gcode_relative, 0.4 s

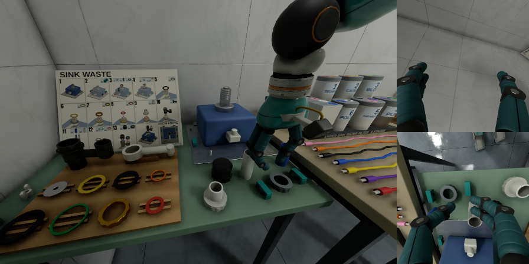R 319 -296 86, -2 -11 -99, 29 95 -11, 27, tips 0 -23 146, 12 21 147, -12 21 147. L 357 34 901, 91 40 -10, 0 -23 -97, 126, tips 0 75 145, 12 -74 147, -12 -74 147. Base. Head -27 29. Camera 186 -41 283, 78 -40 -48, -46 -89 0

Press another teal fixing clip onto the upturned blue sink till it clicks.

T1 G91 G1 X-5.2 Y5.8 Z-31.4 A-0.3 B0.6 C3.2 S27.0
